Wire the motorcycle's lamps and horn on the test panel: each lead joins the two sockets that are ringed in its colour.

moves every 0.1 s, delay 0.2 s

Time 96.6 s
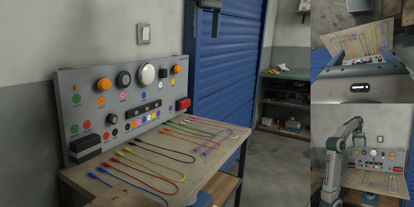C517 R538500429500600500429500430110e597480375

hold
R500498500
R500494500e500494500
R500488500e500486500
R500481500e501480499
R501476500e499479501
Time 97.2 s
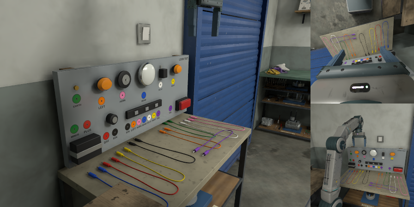C517 R538498429500600500429500430110e596477375

R500473500e498480502
R500476500e498480502
R500478500e499479501
R500479500e500479500
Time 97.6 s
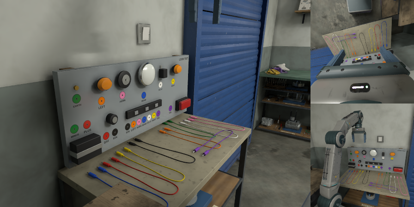C517 R538487429500600500429500430110e596469375

R500479500e500479500
R500480500e500479500
R500480500e500479500
R500479500e500479500
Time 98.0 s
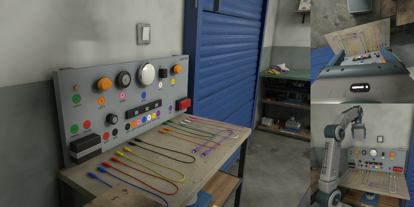C517 R538478429500600500429500430110e596460375

R500479500e500479500
R500480501e500479500
R500480501e501478500
R500479500e500478500
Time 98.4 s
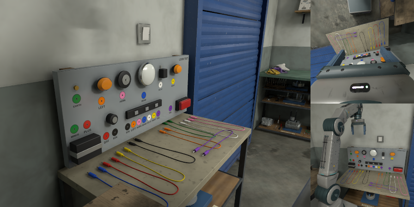C517 R538470429500600500429500430110e596451375

R500478500e500478499
R500481500e501477498
R500486500e503478497
R501492500e503486498
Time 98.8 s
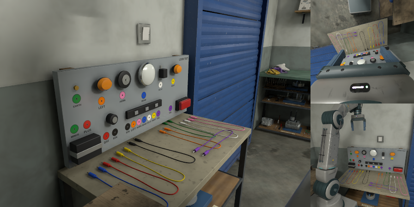C517 R538461429500600500429500430110e596442375

hold
R500499500
hold
hold
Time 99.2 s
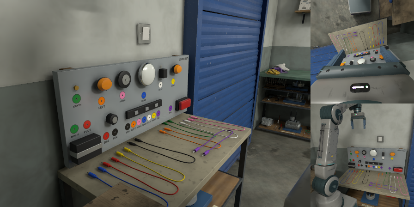C517 R539459429500600500429500430110e597438375

hold
B504500500
B517500500
B532500500
B543500500
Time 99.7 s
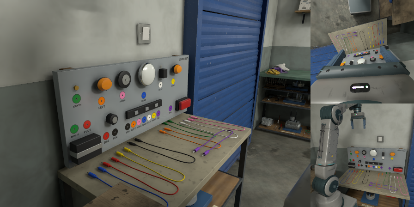C517 R538459429499600500429500430110e595438376

B542500500
B532500500
B515500500
hold
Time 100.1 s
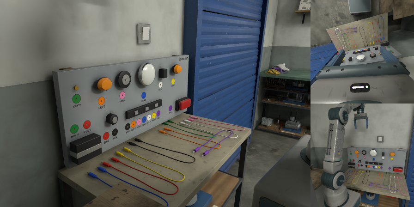C517 R525459443500600500429500430110e584438388

hold
hold
hold
hold
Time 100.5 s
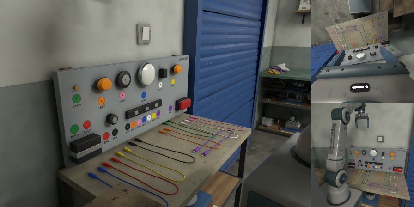C517 R525459442499600500429500430110e583438389

hold
R498512504502500502460
R494527510504500504460
R492540514506500506460
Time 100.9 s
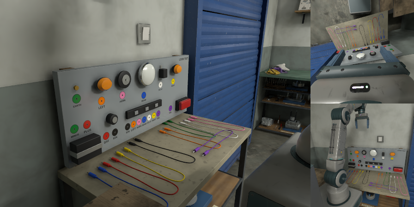C517 R525459443499600501429500430109e584438388

R490547517507499507460
R489552519508499507465
R488553519509500508500
R489554518509500509500
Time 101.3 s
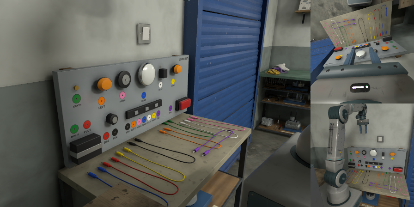C517 R521477449491599509430500429023e588436384

R491554516509499509500
R493555512509499509500
R494556508510500510500
R496556503511500511500
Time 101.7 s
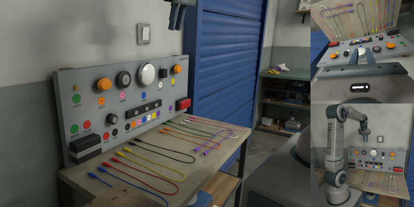C517 R516500456479596521430500428023e591435382

R497555500511499511500
R498555498511499511500
R498556498511500511500
R499555497510500510500
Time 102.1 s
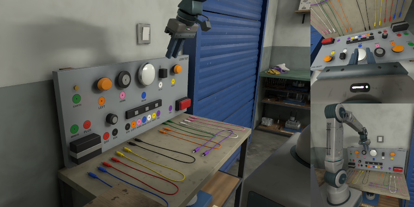C517 R515523457465587534431500428023e591435381

R499552497510499510500
R499543498509499509500
R500533499507500507500
R499518499504500504500
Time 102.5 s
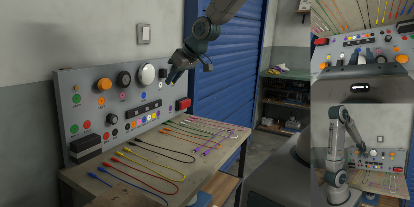C517 R514545456452575545431500427023e585438389

hold
hold
hold
R492507495
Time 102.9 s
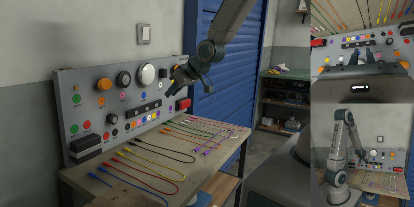C517 R514552456449571549431500427023e583439393

R482514488500499500500
R472521481500498500500
R467524478500498500500
R465527476500498500500
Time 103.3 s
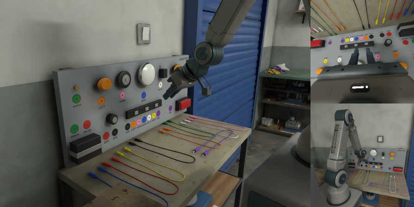C517 R507557451448571548432500426023e576442394

R463528474500498500500
R463529474500498500500
R462528474500498500500
R462528474500498500500
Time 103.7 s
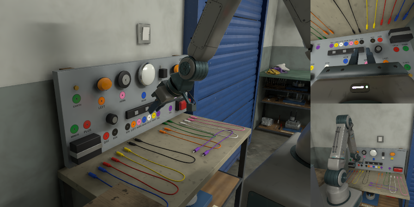C517 R494567442447571547434500425023e559449395

R463528474500498500500
R463528475500498500500
R463528475500497500500
R463528475
